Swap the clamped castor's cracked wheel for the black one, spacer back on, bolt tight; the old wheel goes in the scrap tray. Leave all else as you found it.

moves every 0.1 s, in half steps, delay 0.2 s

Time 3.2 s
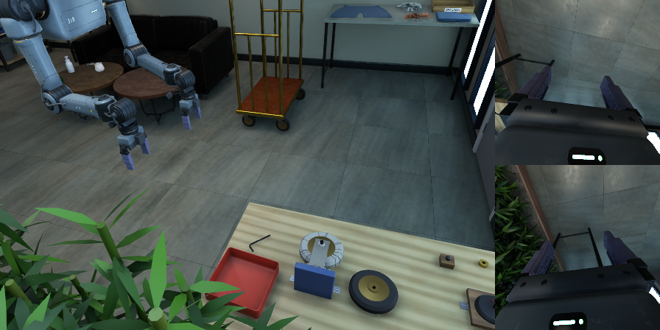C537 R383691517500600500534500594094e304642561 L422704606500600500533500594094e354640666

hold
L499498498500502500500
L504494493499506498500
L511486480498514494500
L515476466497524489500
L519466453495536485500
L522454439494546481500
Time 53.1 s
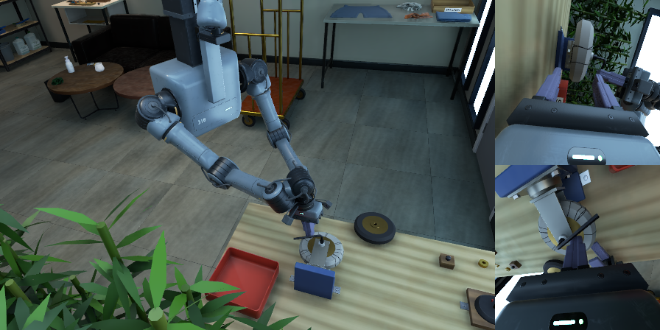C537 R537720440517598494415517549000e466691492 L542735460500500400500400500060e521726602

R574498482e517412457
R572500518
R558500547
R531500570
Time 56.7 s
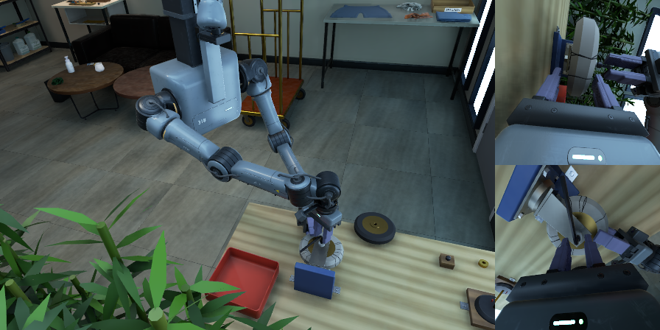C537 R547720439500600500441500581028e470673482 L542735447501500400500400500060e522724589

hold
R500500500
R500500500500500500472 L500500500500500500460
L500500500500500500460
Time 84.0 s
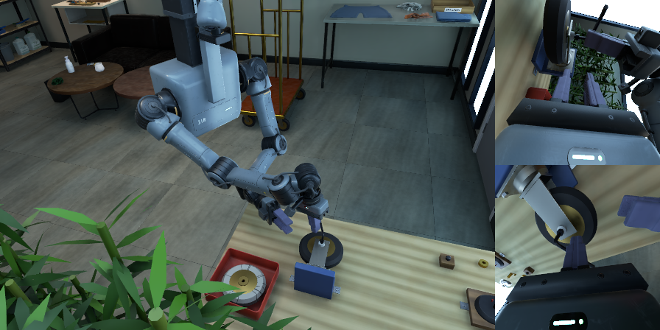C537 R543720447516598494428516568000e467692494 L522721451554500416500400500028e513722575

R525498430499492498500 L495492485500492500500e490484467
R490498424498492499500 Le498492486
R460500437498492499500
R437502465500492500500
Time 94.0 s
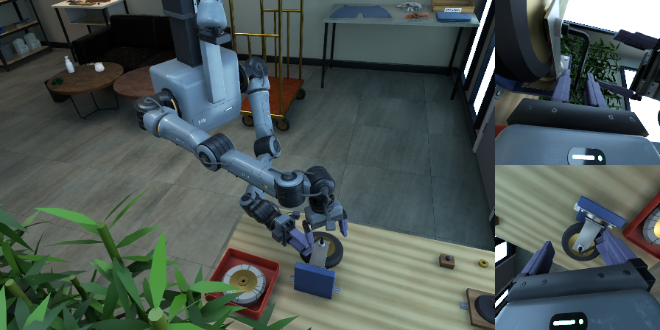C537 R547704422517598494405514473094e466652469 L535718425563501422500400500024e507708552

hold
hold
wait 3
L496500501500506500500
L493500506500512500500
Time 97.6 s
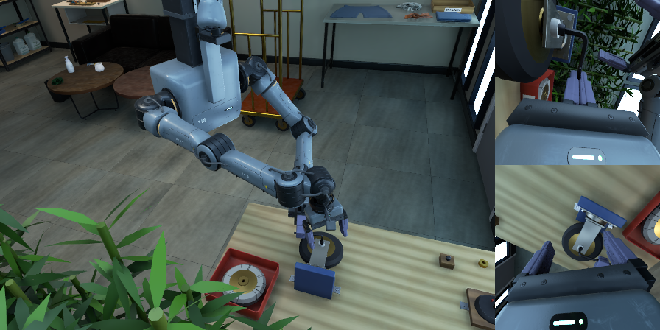C537 R547704422516598494405514473094e466652469 L529717439485502401501400498005e549706582

L489492505504522478500
L486494508505524475500
L484498511507526475500
L480498510507526475500
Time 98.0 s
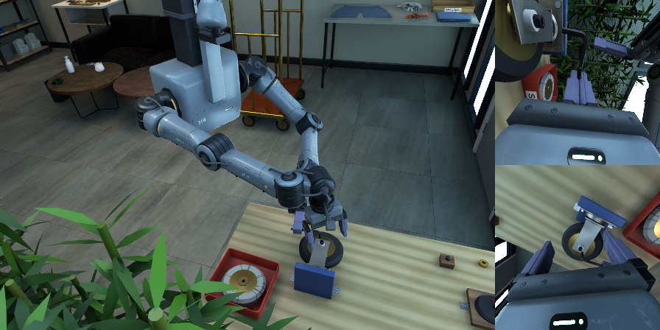C537 R547704422517598494405514473094e466652469 L527713439475505403488401498005e554701582

L483498511507526475500
L483500511507526473500
L483500511507526473500
L481500514507526475500
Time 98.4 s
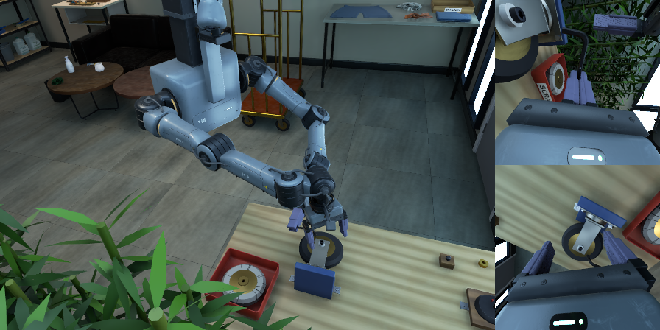C537 R547704422517598494405514473094e466652469 L522712442457518412466406497005e561692579

L481502514507526475500
L481504514507526475500
L480504516507528473500
L480504516507528473500
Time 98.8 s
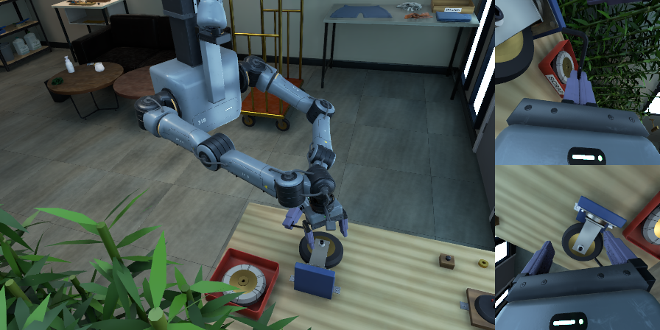C537 R547704422517598494405514473094e466652469 L518713445446532422448415501005e565682575

L482504516507526475500
L482506516507526475500
L482508518507526473500
L482508518507524475500
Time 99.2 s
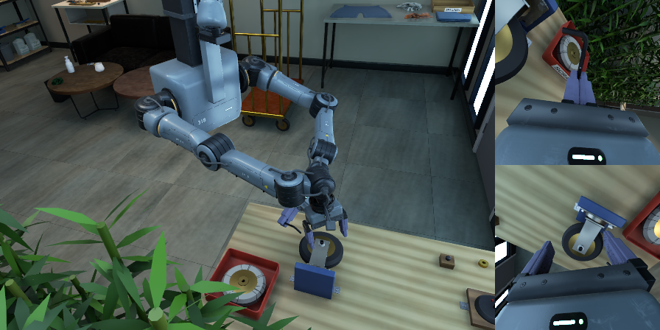C537 R547704422516598494405514473094e466652469 L514714449439547436433426510005e566672569

L484508517507524475500
L482508518507526475500
L482510518507526475500
L484512517507526475500
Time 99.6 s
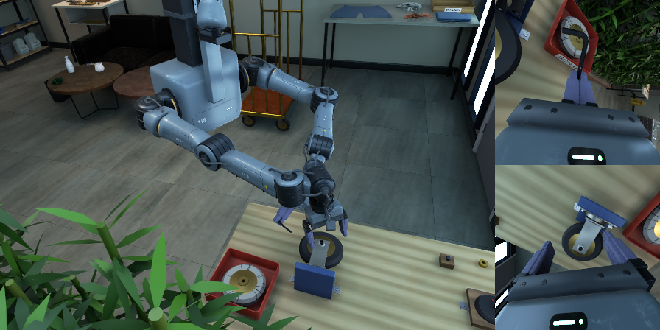C537 R547704422516598494405514473094e466652469 L510716453439562451423440520005e565662562

L484512517505526475500
L484512517505526474500
L485514519507526473500
L485516519507524475500
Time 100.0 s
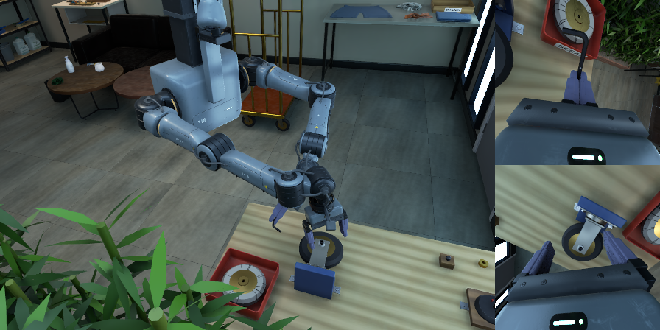C537 R547704422516598494405514473094e466652469 L507719457444575466418454534005e561653555

L486518517507524475500
L486520517507526473500
L486520517507526473500
L489520518507526475500
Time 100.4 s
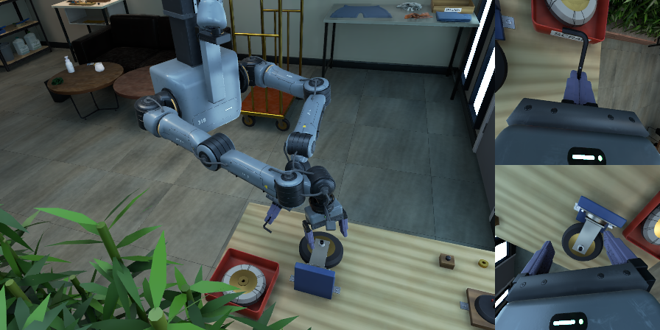C537 R547704422516598494405514473094e466652469 L503722461454586479418468548005e555646547

L491522517507526475500
L492526515505524475500
L491528513505524474500
L493532512507526473500
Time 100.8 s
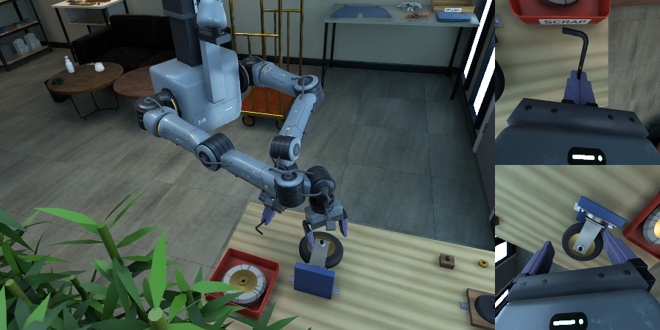C537 R547704422516598494405514473094e466652469 L501726464467594490423479561005e546640540

L495534512507526473500
L497538509507526475500
L500540508507526475500
L500544506505524475500
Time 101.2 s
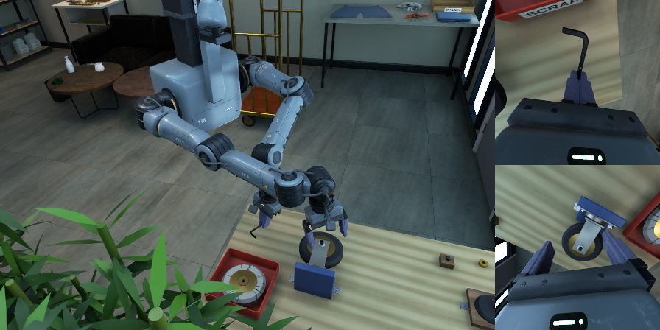C537 R547704422516598494405514473094e466652469 L500735467488599500435492576005e534637533

L501546504504522478500e450528479
L503544503503516482500e462538486
L502538501503512489500e472538492
L502528499502506493500e481530493
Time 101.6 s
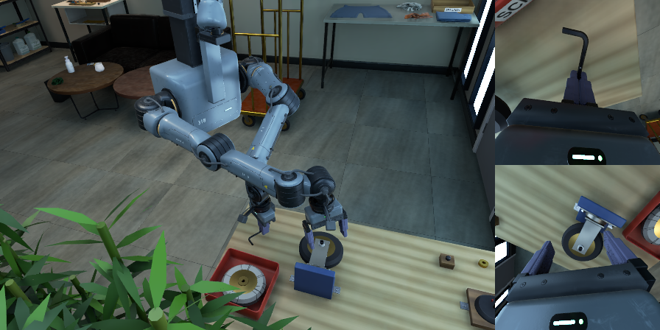C537 R547704422516598494405514473094e466652469 L500744468506600505449499586005e522641527

L502518499
L500508500
hold
L500500500
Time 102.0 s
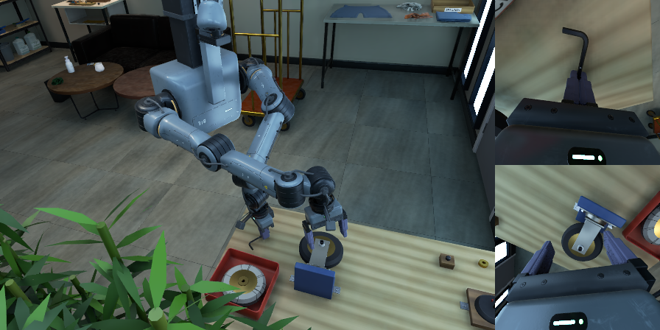C537 R547704422516598494405514473094e466652469 L500750469510599506452500588005e517647526

hold
hold
L500504500
L500508500
L501510502
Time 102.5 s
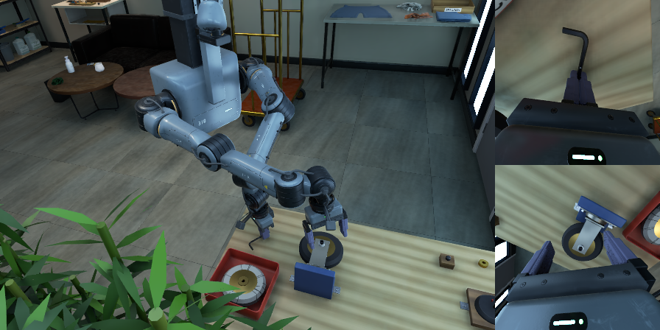C537 R547704422517598494405514473094e466652469 L500750469510599506452500588005e518647526

L501508502500500500517
L500504500
hold
L500502500
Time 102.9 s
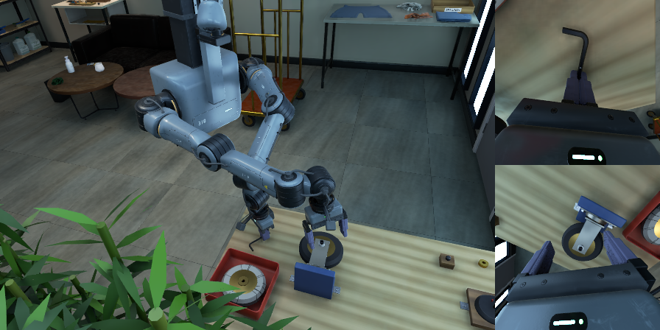C537 R547704422517598494405514473094e466652469 L500752469510599506452500588005e517648526

hold
L500502500500500500500
hold
hold
hold
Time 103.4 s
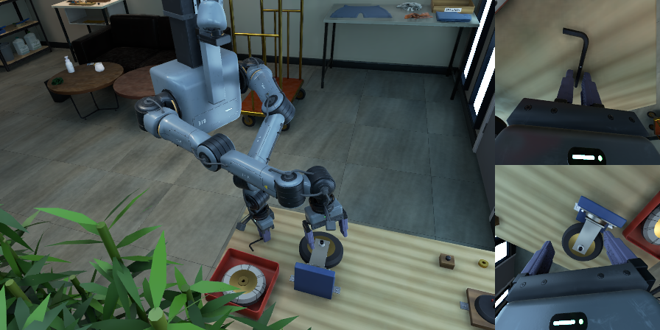C537 R547704422517598494405514473094e466652469 L501752469510599505452500588022e518649526

hold
hold
hold
L499500502
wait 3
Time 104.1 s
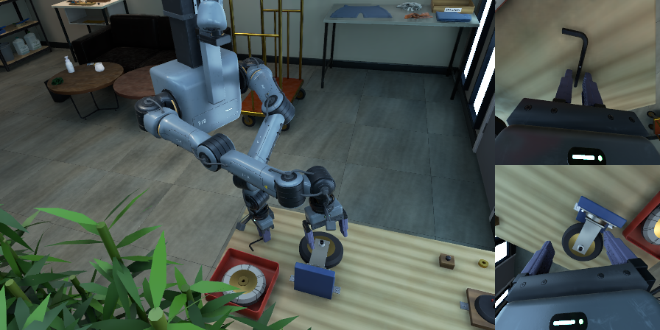C537 R547704422517598494405514473094e466652469 L500752469510599506452500588022e518649526

L501492502
L501480504500500500540
L505464509500500500540
L508450521500500500540
L516438539500500500540
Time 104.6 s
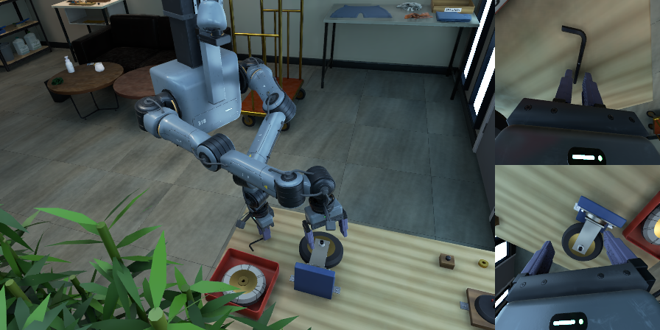C537 R547704422517598494405514473094e466652469 L500749470510599506452500588022e519647526

L521434556500500500540
L523438562501500502540
L522444558501500502533e549434538
L515456543
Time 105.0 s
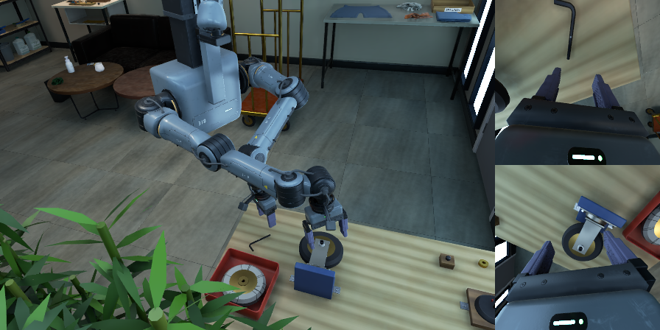C537 R547704422517598494405515473094e466652469 L504735479510599505452501588068e530636531

L509472531502500499500
L505488515
hold
hold
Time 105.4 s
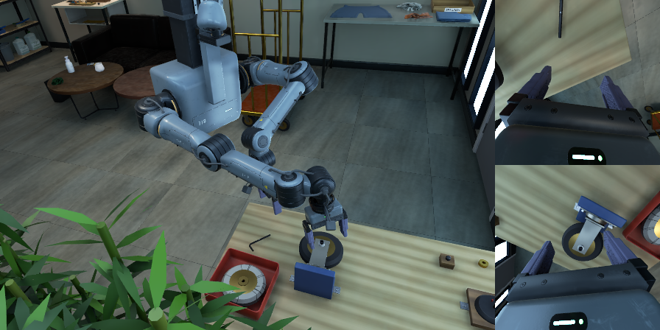C537 R547704422517598494405514473094e466652469 L507727488510599505452500588094e539626538

hold
hold
hold
hold
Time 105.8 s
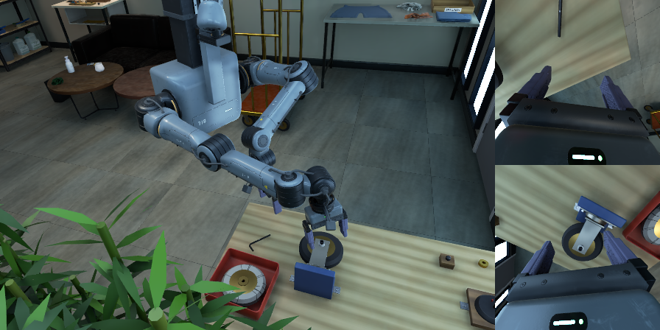C537 R547704422517598494405514473094e466652469 L507727488510599505452500588094e539626538

hold
hold
hold
hold
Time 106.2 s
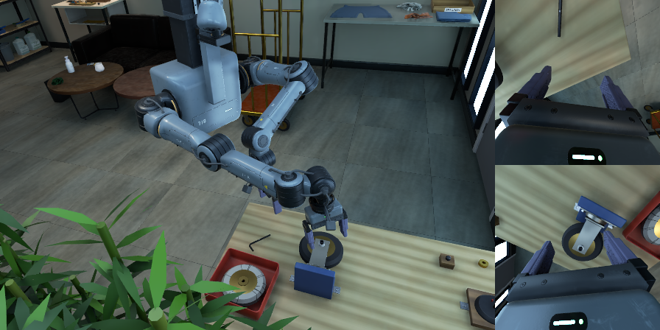C537 R547704422517598494405514473094e466652469 L507727488510599506452500588094e539626538

hold
hold
hold
hold
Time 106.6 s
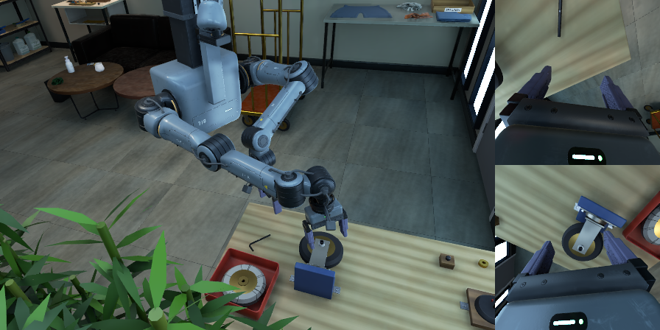C537 R547704422517598494405514473094e466652469 L507727488510599506452500588094e539626538

done
